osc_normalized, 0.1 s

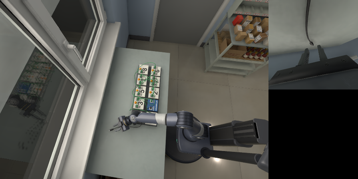R 727 73 825, 67 38 -64, -50 87 0, 32. Base. Camera 554 168 1935, 6 -37 -93, -99 -14 -1

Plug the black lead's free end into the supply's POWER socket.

[0.012, 0.003, -0.003, 0.000, 0.000, 0.000, 0.43, 0.000, 0.000, 0.000]
